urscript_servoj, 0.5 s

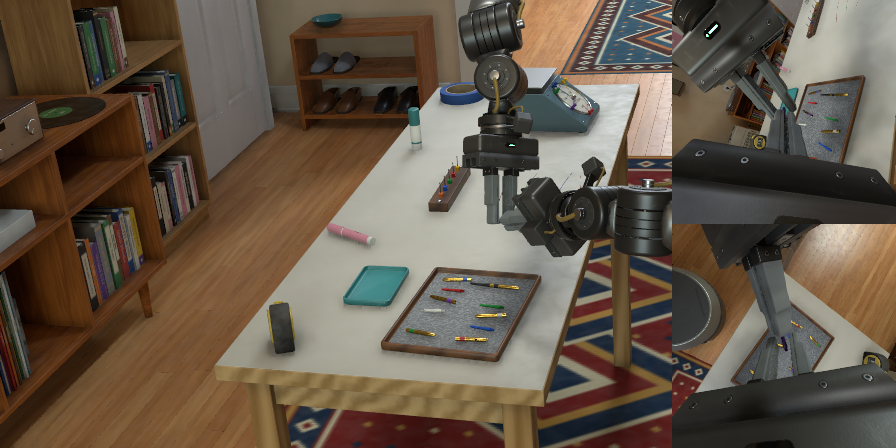R joints 81 58 -105 111 -41 -12 -138, 510 -292 185, 30 35 -88, 95 -1 32, 17. L joints 37 -12 -44 59 -44 -11 128, 510 -264 187, 11 -93 -34, -41 27 -87, 3. Torso joints 860. Camera 1341 1045 878, -36 -85 -40, -89 43 -12
servoj([1.4065, 1.0183, -1.8381, 1.9439, -0.7209, -0.2170, -2.4038]) # right
rq_move(214) # right
servoj([0.6397, -0.2079, -0.7672, 1.0311, -0.7754, -0.1909, 2.2343]) # left
rq_move(248) # left
set_torso([0.860])

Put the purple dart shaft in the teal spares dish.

servoj([1.4061, 1.0167, -1.8380, 1.9435, -0.7208, -0.2177, -2.4030]) # right
rq_move(255) # right
servoj([0.6375, -0.2067, -0.7671, 1.0339, -0.7761, -0.1918, 2.2350]) # left
rq_move(223) # left
